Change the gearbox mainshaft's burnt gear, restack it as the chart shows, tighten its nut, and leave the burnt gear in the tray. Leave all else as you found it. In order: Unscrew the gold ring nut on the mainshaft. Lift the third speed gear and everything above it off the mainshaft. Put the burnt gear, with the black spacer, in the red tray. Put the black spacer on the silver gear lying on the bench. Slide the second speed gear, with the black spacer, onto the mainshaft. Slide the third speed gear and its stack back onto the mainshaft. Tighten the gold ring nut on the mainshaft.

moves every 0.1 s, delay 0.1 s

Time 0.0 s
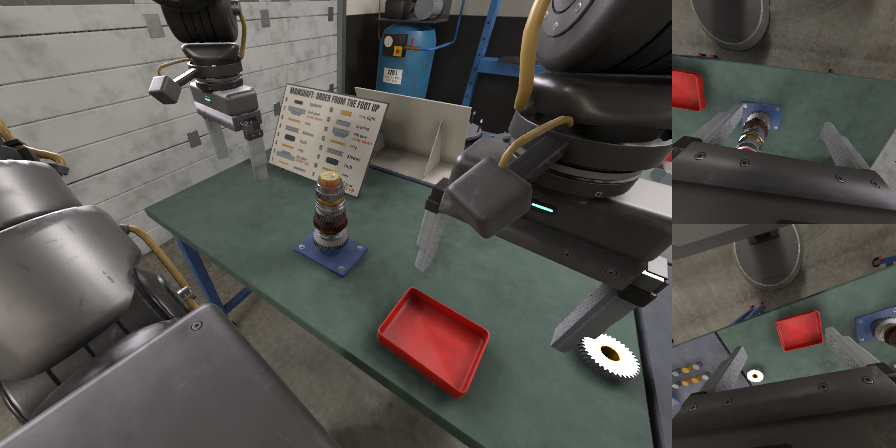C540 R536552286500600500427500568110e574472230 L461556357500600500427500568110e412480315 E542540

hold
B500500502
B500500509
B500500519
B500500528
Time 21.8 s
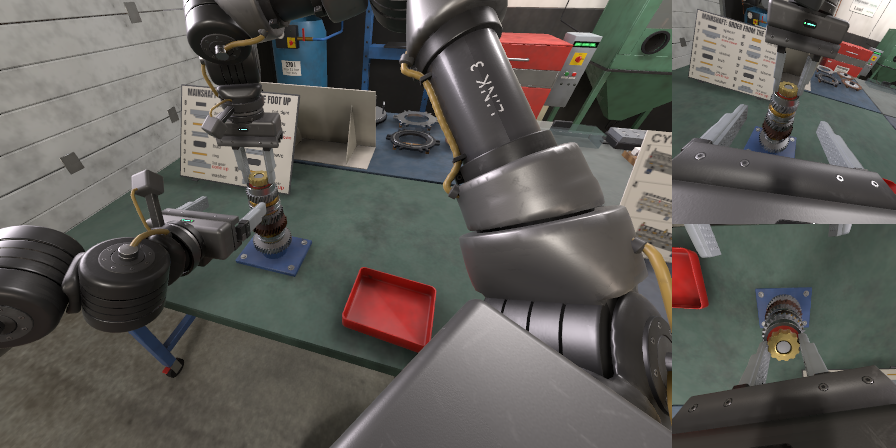C541 R464574370500600500400500508040e521492341 L458570345518526595598500482097e386574260 E460541

R499500499500523500510
R499500499500546500500
R499500499500556500500
R499500499500557500500
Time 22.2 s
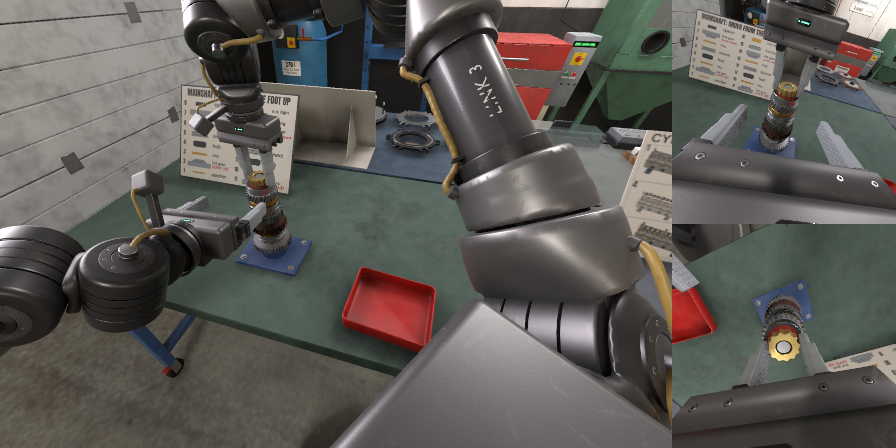C541 R463574369500600500413500549048e521494342 L458570345518526595598500482097e386574260 E460541

R500500499500557500500e501508507
R500500500500556500500e501504504
R501499500500556500500e501499500
R500499500500557500500
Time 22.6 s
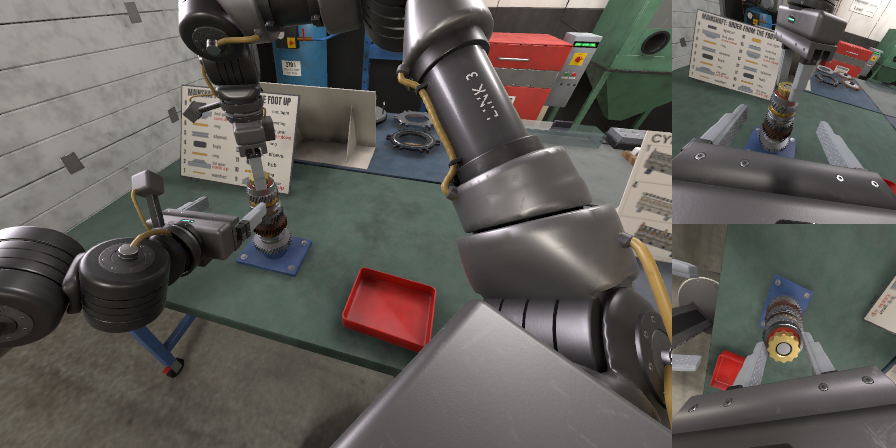C541 R463574369500600500479500598050e521497345 L458571345518526595598500482097e386574260 E460541

R500499499500555500500e501501500
R500500500500556500500e501499499
R500500500500556500500e500499499
R500500500501556500500e500499499
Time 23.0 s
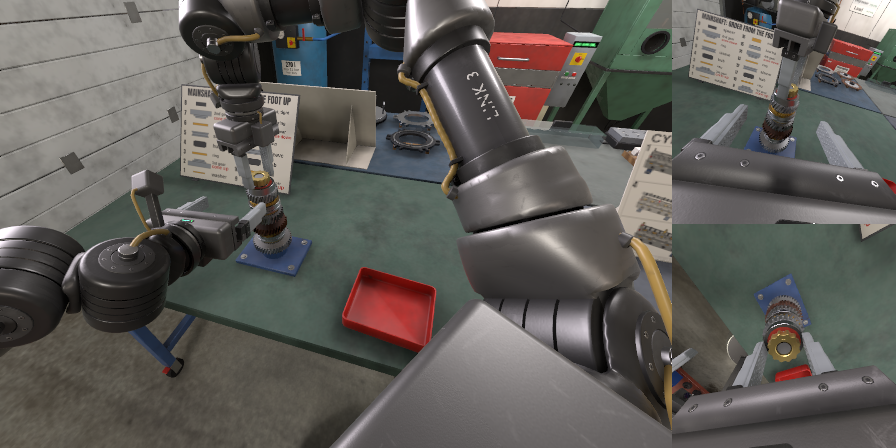C541 R463574369500600500558500581050e522497345 L458570345518526595598500482097e386574260 E460541

R500500500501556500500e500500500
R500500499500556500500e500499499
R500500500500556500500e500500500
R500499500500556500500e500500500
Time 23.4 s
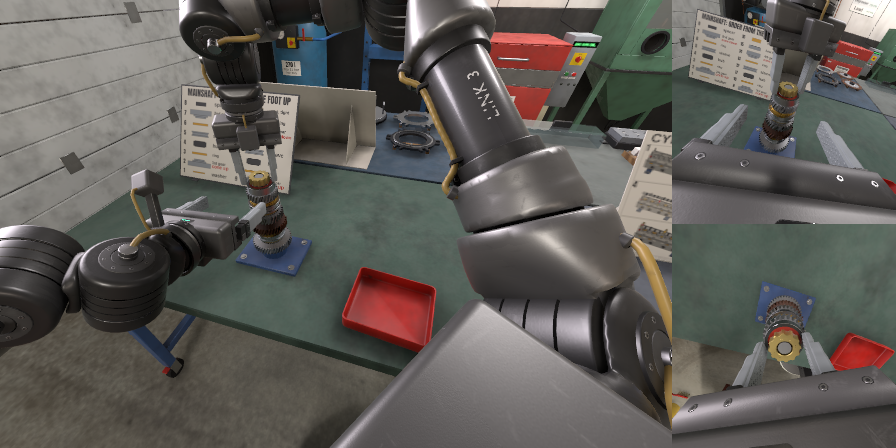C541 R463574369500600500599500511050e522497345 L458570345518526595598500482097e386574260 E460541

R500500500500556500500e500499500
R500500500500556500500e500500500
R500500499500555500500e500501500
R500500499500555500500e500502501
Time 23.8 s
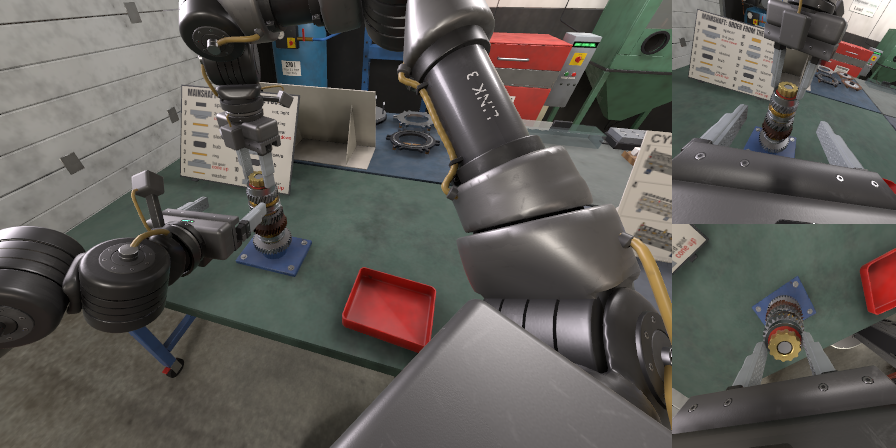C541 R463574369500600500575500434050e521497345 L458570345518526595598500482097e386574260 E460541

R500499500500556500500e500499500
R501500500500556500500e500499500
R501500500500557500500e500500500
R500500500500556500500e500500499
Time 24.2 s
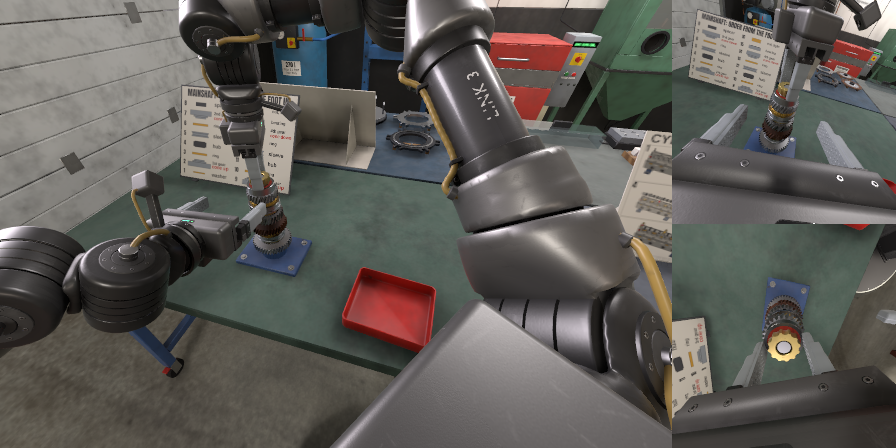C541 R464574369500600500501500400050e522497345 L458570345518526595598500482097e386574260 E460541

R500500500500555500500e500500500
R500500499500556500500e500500501
R500500500500557500500e500502502
R500500500500552500477
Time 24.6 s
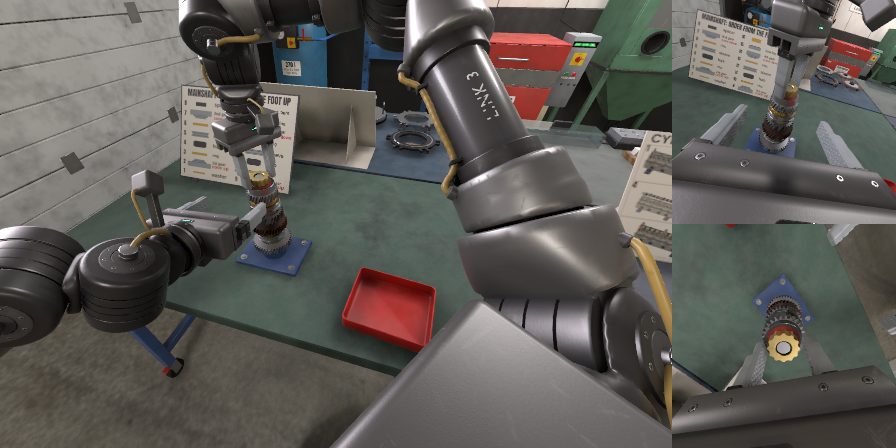C541 R463574369500600500427500432050e522497345 L458570345518526595598500482097e386574260 E460541

R500500500500532500500
R500500500500506500500
R500499499500477500500
R500499499500455500500e500491493
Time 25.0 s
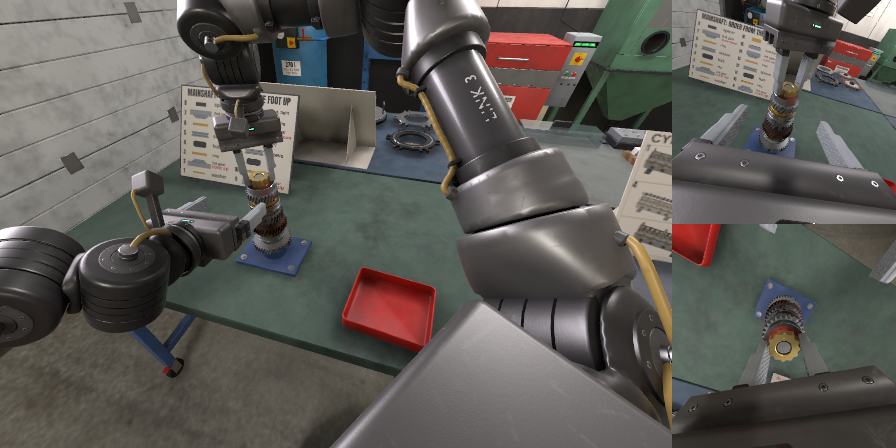C541 R464574369500600500409500458040e521499347 L458570345518526595598500482097e386574260 E460541

R500499499500445500500
R500499499500444500500e500489491
R500499500500444500500e500494495
R500499500500444500500
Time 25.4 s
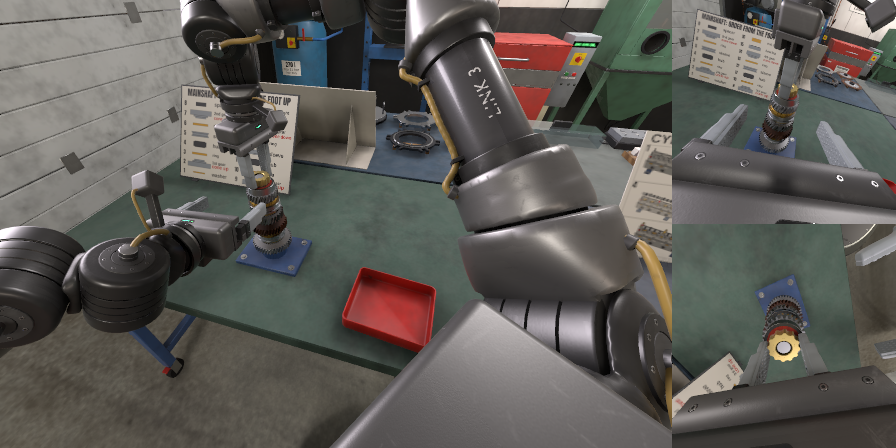C541 R463574369500600500466500406040e521495344 L458570345518526595598500482097e386574260 E460541

R500499500499444500500e500499499
R500499500499444500500e500501501
R500499500500445500500
R500499500500445500500e500500500
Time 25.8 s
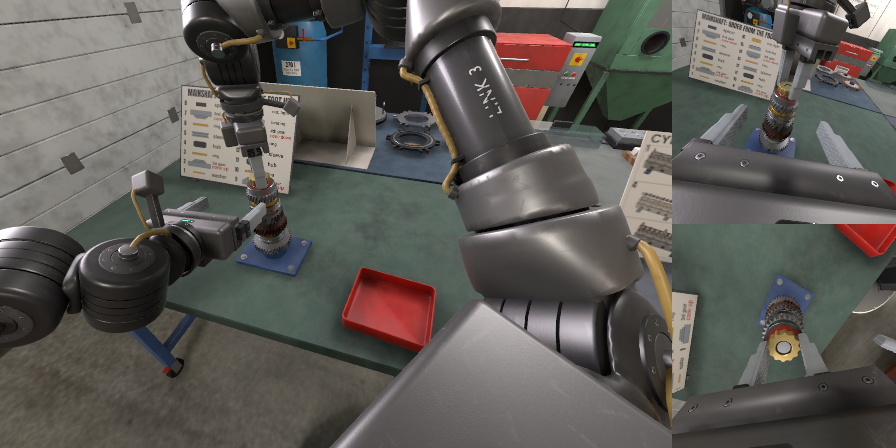C541 R463574369500600500547500412040e521494343 L458570345518526595598500482097e386574260 E460541

R500499500500444500500
R500499500500444500500e499500499
R500499501500444500500e499501500
R500499501500444500500e499501501
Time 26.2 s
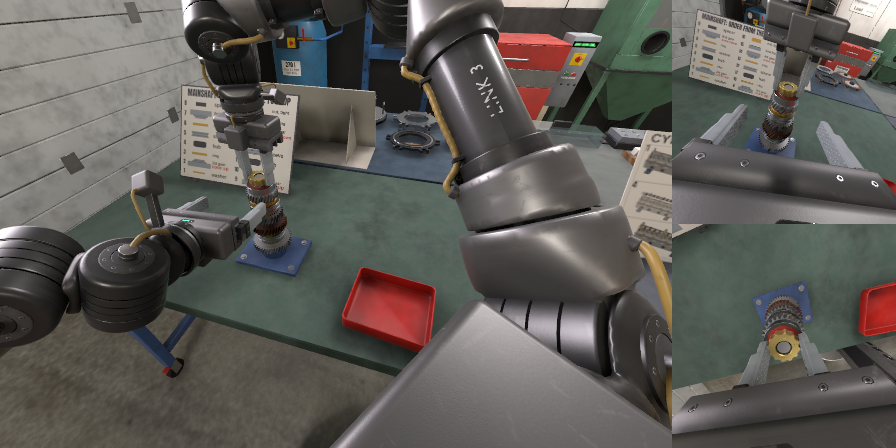C541 R464574369500600500597500474040e522494343 L458570345518526595598500482097e386574260 E460541

R500499501500443500500e499501501
R500499501500443500500e499501501
R499499501500444500500
R499499501500444500500e499500499
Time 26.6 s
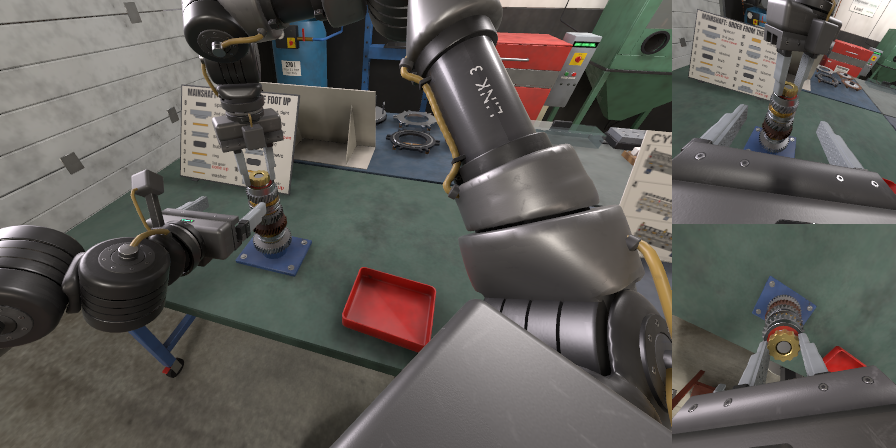C541 R464574369500600500584500555040e522494343 L458570345518526595598500482097e386574260 E460541

R499499501500445500500
R499499500500444500500e500500500
R499499500500444500500e501501502
R498499500500444500500
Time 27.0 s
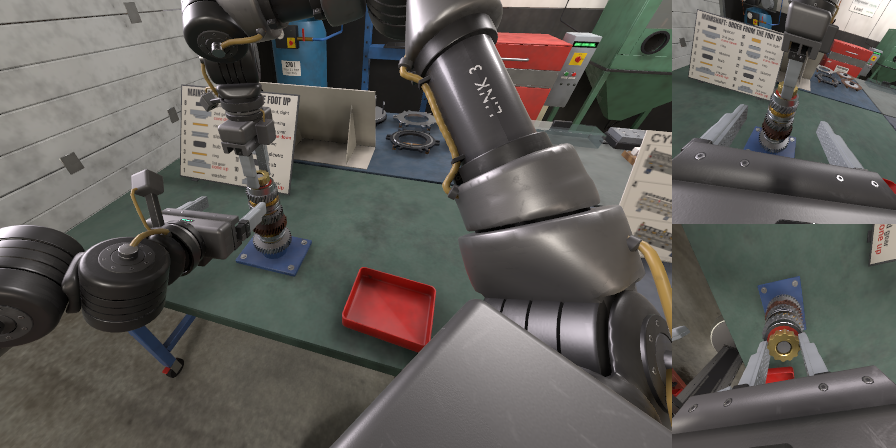C541 R464574369500600500516500599040e521494343 L458570345518526595598500482097e386574260 E460541

R498499500500444500500e500500499 L499500499
R498499500500444500500e501503502
R498499500500444500500
R498499499500444500500e500497497
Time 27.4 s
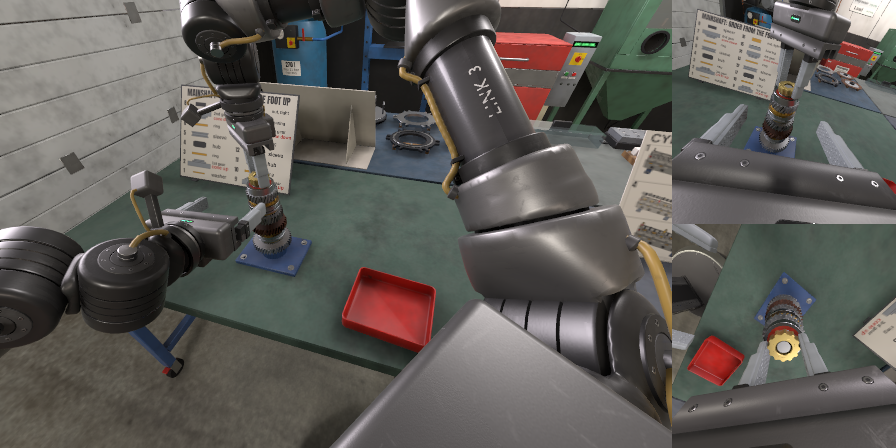C541 R464574369501600500438500578040e521494343 L458570344518526595598500482097e386574260 E460541

R498499499499444500500e500500499
R499499499499448500500
R499499499500468500500
R499500499500487500500
